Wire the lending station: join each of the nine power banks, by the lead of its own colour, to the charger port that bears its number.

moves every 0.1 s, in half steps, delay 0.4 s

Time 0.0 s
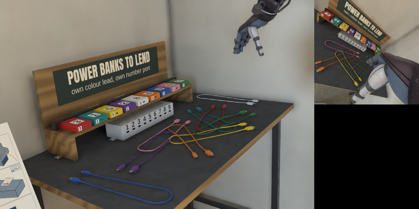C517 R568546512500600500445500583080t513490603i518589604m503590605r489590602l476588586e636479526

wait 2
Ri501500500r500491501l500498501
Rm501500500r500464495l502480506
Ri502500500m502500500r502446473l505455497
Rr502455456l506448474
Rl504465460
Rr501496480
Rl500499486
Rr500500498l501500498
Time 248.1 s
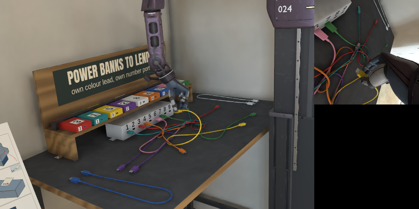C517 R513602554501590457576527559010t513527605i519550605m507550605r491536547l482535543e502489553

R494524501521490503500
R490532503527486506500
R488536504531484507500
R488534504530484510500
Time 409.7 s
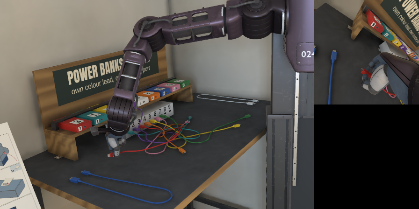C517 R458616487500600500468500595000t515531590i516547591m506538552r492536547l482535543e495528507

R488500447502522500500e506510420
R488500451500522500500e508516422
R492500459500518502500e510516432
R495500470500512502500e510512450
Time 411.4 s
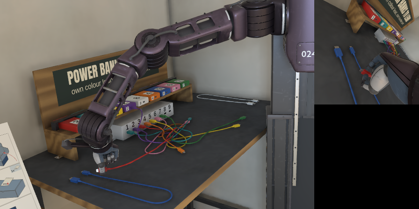C517 R454618469500600496501504600000t515531590i516546591m506538552r492536547l482535543e495532485

R526504540476508502500
R518510528484504500500
R510522515
R507526507
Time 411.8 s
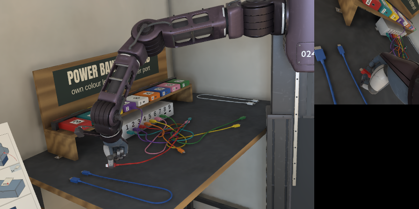C517 R461619479498597476507524597000t516530590i516546591m506538552r492536547l482535543e495526506

R504520501500500500500
R502510500
hold
R502500500
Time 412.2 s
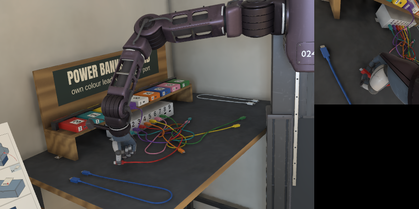C517 R464623484497594466509534594000t516530590i516546591m506538552r492536547l482535543e495525511

hold
hold
R502500502508500499500t500503499i500497499
R503500504516500500500t499500500i500500501
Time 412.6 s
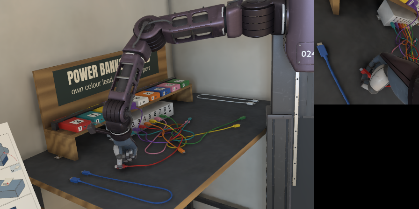C517 R464625484497594466509534594000t516530590i516546591m506538552r492536547l482535543e495526510

R503500506518500499500t500498500i500502500
R503498508518500499500t500496499i500504499
R503498508518500497500t500492501i499509499m500499502r500500501l500500501
R503498508514500498500t499493500i499509500m500499506r500498503l500498504
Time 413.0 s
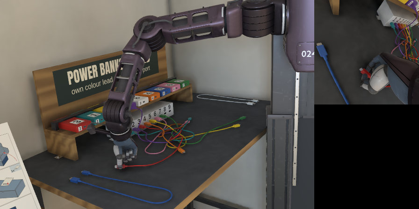C517 R464625485497595470510530595000t516530591i516546592m506538552r492536547l482535543e495527508

R503498506510500498500t499497500i499506500m500498506r500499505l500499503
R503500506506500501500i499502500m500499506r500499503l501498505
R503500504504500501500m500500505
Rr500500502l501499503
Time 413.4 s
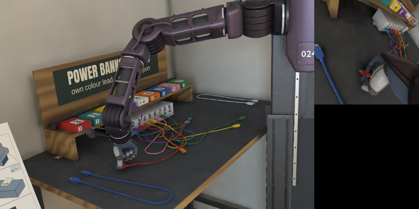C517 R464625487498598482510518598008t516524591i515552591m506537553r492535548l482535543e494528504

hold
Rl500500501
Rr500500502l500500501
hold
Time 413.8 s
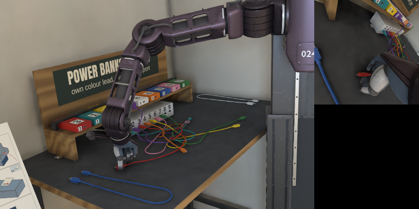C517 R465625488498599486510514599010t515523590i514556591m506536561r492534551l482533548e494528503

Re503512508
Rr500500501
hold
Re503508506
hold
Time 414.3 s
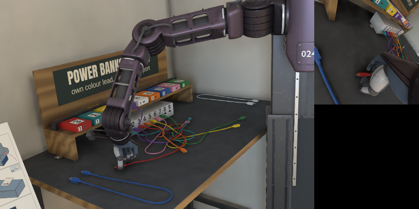C517 R465625488498599486510514599011t515523590i514556591m506536562r492534554l482532550e494529503

Re503512508
hold
Re503512508
hold
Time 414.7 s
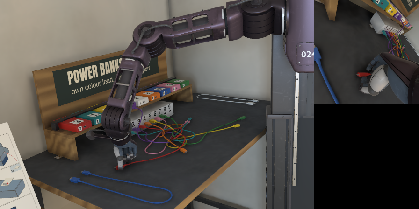C517 R465625488498599487510513599011t515523590i514556591m506536562r492534555l482532550e495530505

Re503512508
hold
Re503514510
hold
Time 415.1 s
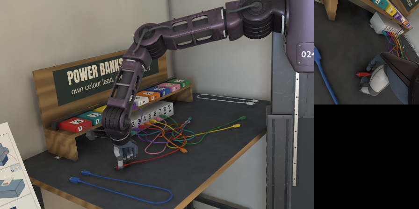C517 R465625488498599487510513599011t515523590i514556591m506536562r492534555l482532550e495532507

Re506516513
hold
Re508522515
Re508524515
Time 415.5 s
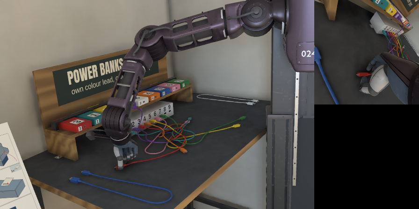C517 R465625488498599487510513599011t515523590i514556591m506536562r492534555l482532550e496534509

R502494502
R502480498
R501468496500498500500
R502462498504490499500
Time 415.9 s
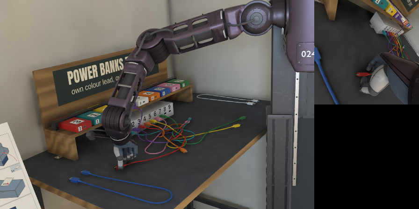C517 R465625488499599487510513599011t515523590i514556591m506536562r492534555l482532550e497538512

R502456498506482499500
R502448500508474499500
R502440500512470500500
R502436498512468502500e493418469
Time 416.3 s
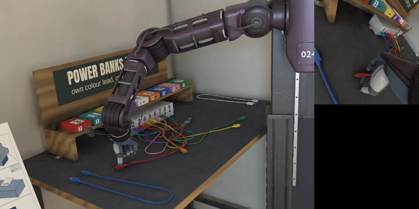C517 R465621488499599487508513599011t515523590i514556591m506536562r492534555l482532550e496532512

R507432493510468502500e498398450
R520424483510472500500e508386436
R529416477508480501500e518394445
R536420472504490499500e521416466
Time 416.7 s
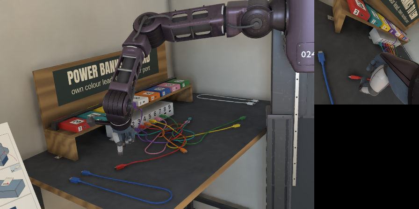C517 R464609488500600494489506599011t515523590i514556591m506536562r492534555l482532550e495516508

R536434474e522434472
R529454481e520450473
R518472487500500500500
R509488493
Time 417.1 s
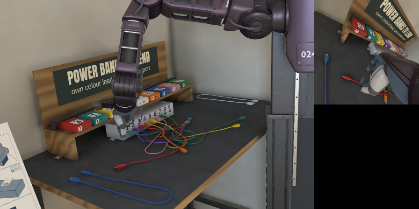C517 R468593485499600500471500596011t515523590i514556591m506536562r492534555l482532550e498494497

hold
hold
hold
hold
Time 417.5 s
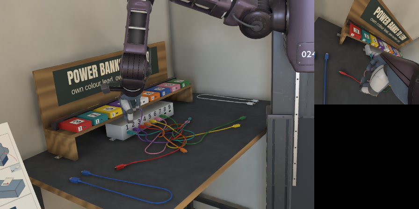C517 R474584481500600500471500596011t515523590i514556591m506536562r492534555l482532550e501487493

B502500499
B508501495
B518503489
B530504482
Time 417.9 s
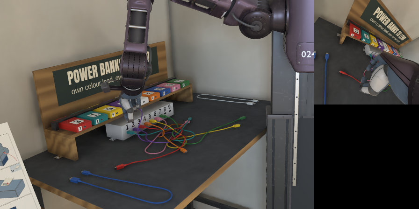C517 R474584481500600500471500596011t515523590i514556591m506536562r492534555l482532550e501487493

B540505476
B548505472
B555506467
B561506464
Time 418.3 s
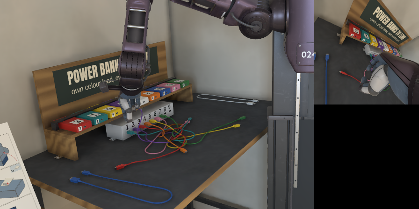C517 R472584479500600500474500596011t515523590i514556591m506536562r492534555l482532550e499487489

B565507461
B565507461
B566507460
B563507462
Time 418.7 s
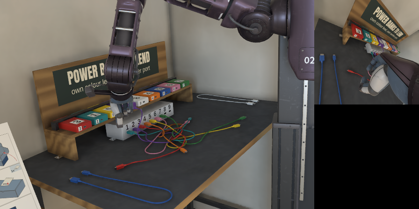C517 R466584469500600500483500599011t515523590i514556591m506536562r492534555l482532550e494487478

B559506465
B552505469
B545505473
B536505478
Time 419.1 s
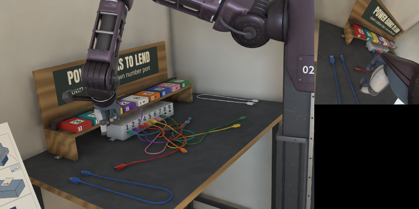C517 R458585458500600500495500600011t515523590i514556591m506536562r492534555l482532550e487487464

B527503484
B516502491
hold
hold
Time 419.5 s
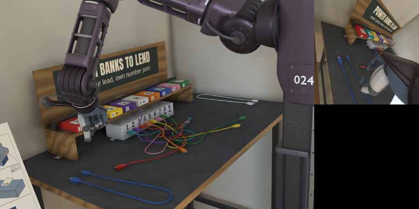C517 R451585452500600500504500600011t515523590i514556591m506536562r492534555l482532550e481487455

hold
hold
hold
hold
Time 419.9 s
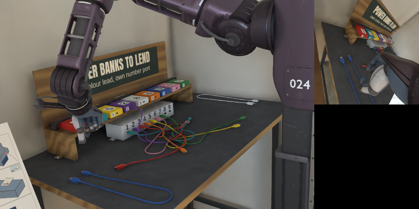C517 R449585451500600500505500600011t515523590i514556591m506536562r492534555l482532550e479487453

R509500503
R527500516500504500500
R547498529500508500500
R551498531500510500500e513478504
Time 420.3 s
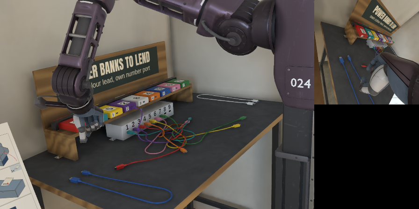C517 R450585451500600500505500600011t515523590i514556591m506536562r492534555l482532550e479487453

R535498519
hold
hold
hold
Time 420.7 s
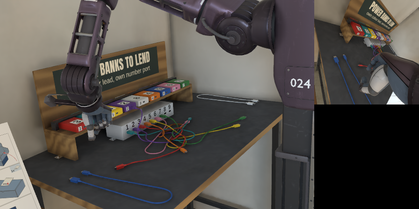C517 R457585456500600500510500600011t515523590i514556591m506536562r492534555l482532550e482484454

hold
hold
hold
R504500499
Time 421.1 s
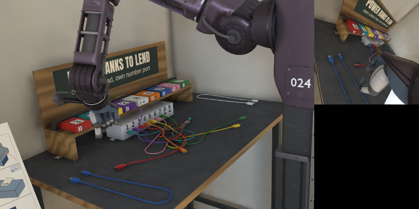C517 R459585456500600500510500599011t515523590i514556591m506536562r492534555l482532550e482483454

hold
R502498500
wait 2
R503502510500496500500
R507504521500490500500
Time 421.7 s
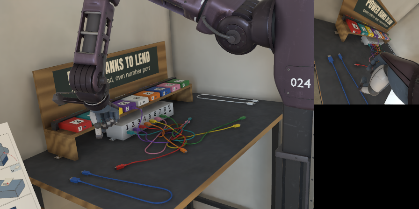C517 R459585457500600500510500599011t515523590i514556591m506536562r492534555l482532550e482483454

R512504537500480500500
R516506548500472500500
R517508558500468502500
R516510564500466502500
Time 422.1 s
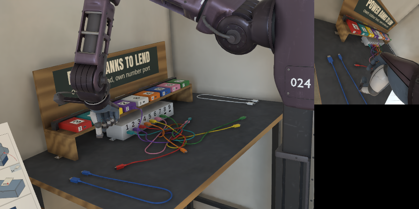C517 R459585459500600500507500600011t515523590i514556591m506536562r492534555l482532550e482482455

R516510564500466500500
R518510564500466500500
R518514566500464500500
R518522562500466500500
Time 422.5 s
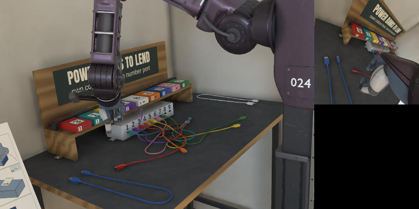C517 R462587471500600500484500599011t515523590i514556591m506536562r492534555l482532550e485480457

R514550550502472500500
R511578535502480502500
R505588517
R500582502
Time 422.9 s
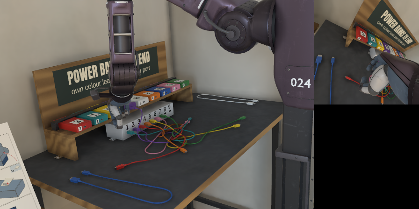C517 R466590485500600499460501592011t515523590i514556591m506536562r492534555l482532550e488481465

R501560496500500500500
R501538496
R502518498
hold
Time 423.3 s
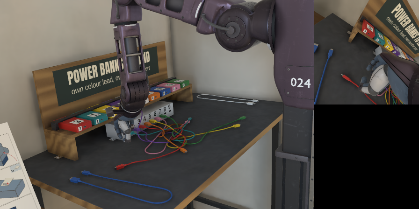C517 R467608490500600500452500588011t515523590i514556591m506536562r492534555l482532550e485498473

hold
hold
hold
R499504494507498503500t500505500i501496500
